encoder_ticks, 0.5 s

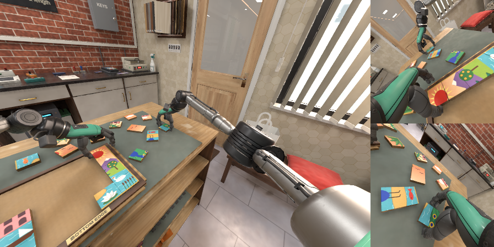R joints 89 18 -59 37 76 -62 -24, 748 -162 28, 0 0 -100, 82 58 -1, 65, tips 15 7 124, 24 87 125, 6 87 125, -10 40 66, -21 39 60. L joints 109 44 -107 80 126 -40 -41, 631 123 41, 8 -14 -99, -49 85 -16, 67, tips 15 -4 124, 24 -87 126, 7 -87 125, -10 -40 66, -21 -39 59. Torso joints 188. Base. Camera 175 -33 406, 79 -34 -52, -36 -93 7
3057,2257,1374,2472,2908,1345,1776,65,15,7,124,24,87,125,6,87,125,-10,40,66,-21,39,60,3285,2553,833,2961,3486,1592,1576,67,15,-4,124,24,-87,126,7,-87,125,-10,-40,66,-21,-39,59,188,0,0,2048

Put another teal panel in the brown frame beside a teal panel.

3063,2257,1374,2472,2908,1340,1777,38,15,21,123,23,79,125,6,80,125,-10,40,63,-20,39,57,3299,2572,847,2947,3534,1531,1501,96,15,11,124,24,-103,125,7,-104,125,-10,-40,65,-21,-39,59,187,0,0,2048
